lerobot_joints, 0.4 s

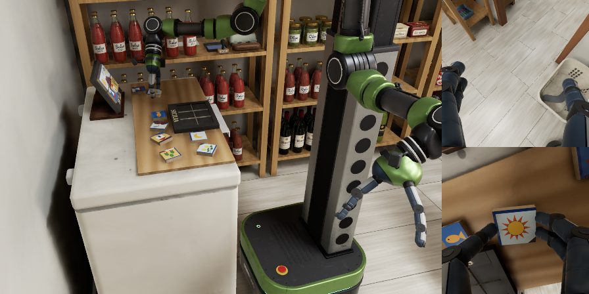R joints 22 13 76 41 -90 82, 547 -330 917, 7 -2 -100, -28 -96 -1, 49, tips 0 -32 145, 12 33 147, -12 33 147. L joints 90 -1 98 54 -103 25, 242 652 1012, 55 50 -67, 58 -81 -13, 126, tips 0 75 145, 12 -74 147, -12 -74 147. Torso joints 798. Base. Camera 684 1091 1536, -23 -81 -53, -96 28 -1
{"right_j1.pos": 22.1, "right_j2.pos": 13.0, "right_j3.pos": 76.1, "right_j4.pos": 40.6, "right_j5.pos": -89.9, "right_j6.pos": 81.9, "right_grip.pos": 38, "right_thumb_x.pos": 0.0, "right_thumb_y.pos": -32.3, "right_thumb_z.pos": 144.8, "right_index_x.pos": 11.5, "right_index_y.pos": 33.3, "right_index_z.pos": 146.6, "right_middle_x.pos": -11.5, "right_middle_y.pos": 33.4, "right_middle_z.pos": 146.7, "left_j1.pos": 90.4, "left_j2.pos": -0.8, "left_j3.pos": 98.4, "left_j4.pos": 54.0, "left_j5.pos": -102.5, "left_j6.pos": 24.6, "left_grip.pos": 100, "left_thumb_x.pos": 0.0, "left_thumb_y.pos": 75.2, "left_thumb_z.pos": 145.4, "left_index_x.pos": 11.5, "left_index_y.pos": -74.1, "left_index_z.pos": 146.5, "left_middle_x.pos": -11.5, "left_middle_y.pos": -74.1, "left_middle_z.pos": 146.5, "t1.pos": 797.7, "forward.pos": 0.0, "left.pos": 0.0, "turn_left.pos": 0.0}

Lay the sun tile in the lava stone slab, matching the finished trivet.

{"right_j1.pos": 22.2, "right_j2.pos": 0.6, "right_j3.pos": 93.8, "right_j4.pos": 39.3, "right_j5.pos": -89.9, "right_j6.pos": 56.8, "right_grip.pos": 27, "right_thumb_x.pos": 0.0, "right_thumb_y.pos": -15.7, "right_thumb_z.pos": 141.0, "right_index_x.pos": 11.5, "right_index_y.pos": 19.3, "right_index_z.pos": 143.7, "right_middle_x.pos": -11.5, "right_middle_y.pos": 18.5, "right_middle_z.pos": 143.7, "left_j1.pos": 90.4, "left_j2.pos": -0.8, "left_j3.pos": 98.4, "left_j4.pos": 54.0, "left_j5.pos": -102.5, "left_j6.pos": 24.7, "left_grip.pos": 100, "left_thumb_x.pos": 0.0, "left_thumb_y.pos": 75.2, "left_thumb_z.pos": 145.4, "left_index_x.pos": 11.5, "left_index_y.pos": -74.1, "left_index_z.pos": 146.5, "left_middle_x.pos": -11.5, "left_middle_y.pos": -74.1, "left_middle_z.pos": 146.5, "t1.pos": 797.8, "forward.pos": 0.1, "left.pos": 0.1, "turn_left.pos": 0.0}
